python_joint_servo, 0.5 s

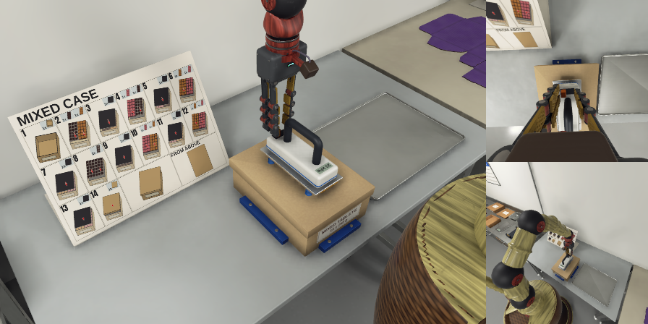R joints -4 11 37 96 0 37 4, 544 37 193, -2 0 -100, 1 -100 0, 32. Torso joints 367. Base. Camera -6 545 778, 58 -43 -69, -60 -80 -1
arm.servo_j([-0.070, 0.194, 0.652, 1.673, 0.002, 0.637, 0.063])
arm.gripper.move(0.032)
torso.move(0.367)
base.move(0.000, 0.000, 0.000)

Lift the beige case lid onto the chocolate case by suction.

arm.servo_j([-0.036, 0.215, 0.652, 1.652, 0.001, 0.625, 0.030])
